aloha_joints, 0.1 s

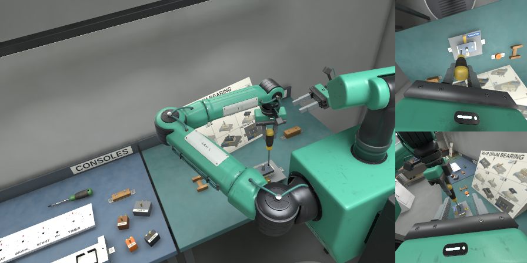R joints 55 68 -55 127 -55 35 -37, 485 -133 301, 19 94 -28, 96 -23 -13, 55. L joints 101 24 -92 115 -80 88 -112, 452 21 241, -1 -1 -100, 40 92 -1, 29. Torso joints 681. Base. Camera -304 523 1074, 73 -21 -66, -37 -92 -12
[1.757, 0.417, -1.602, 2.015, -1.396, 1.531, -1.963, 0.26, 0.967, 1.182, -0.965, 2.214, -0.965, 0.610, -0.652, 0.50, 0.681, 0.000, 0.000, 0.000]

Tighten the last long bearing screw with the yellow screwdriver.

[1.793, 0.411, -1.638, 2.012, -1.373, 1.504, -1.463, 0.00, 0.968, 1.182, -0.965, 2.215, -0.965, 0.610, -0.651, 0.50, 0.680, 0.000, 0.000, 0.000]
